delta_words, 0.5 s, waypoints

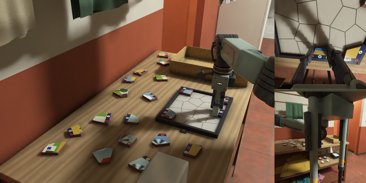R 297 526 866, 1 100 0, 36 -1 93, 41. Base. Camera 560, 0 47 88, 100 0 0

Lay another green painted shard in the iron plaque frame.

R down 1 ccw 1 open 15
